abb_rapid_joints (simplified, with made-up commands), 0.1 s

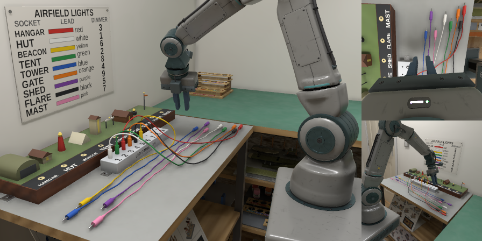R joints 20 16 6 109 -27 52 -89, 494 -194 116, 0 -35 -94, -100 -2 0, 21. Torso joints 390. Base. Camera 138 847 426, 31 -90 -31, -94 -33 0
MoveAbsJ [19.8,16.0,5.5,109.2,-26.8,52.5,-89.3], v10, fine, tool0;
g_MoveTo 20.6;
Set_torso [390.5];
Set_base [0.0,0.0,0.0];

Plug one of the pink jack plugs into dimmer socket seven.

MoveAbsJ [12.2,17.0,0.2,116.0,-44.8,51.3,-68.8], v400, fine, tool0;
Set_base [0.2,0.0,0.0];
